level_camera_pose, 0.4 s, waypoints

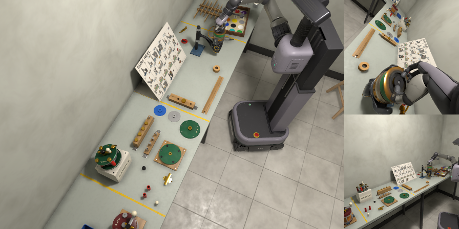R 305 1276 1349, 0 100 0, -83 0 -56, 15, tips 13 20 91, 15 57 92, 5 38 52, -9 37 47. Base. Camera 1515, 0 87 50, 100 0 0
R576819587500600500417500444015t500500500i500500500m500500500r500500500 B500500500

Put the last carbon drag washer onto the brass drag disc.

R576819587500600500417500444020t499496500i500504500
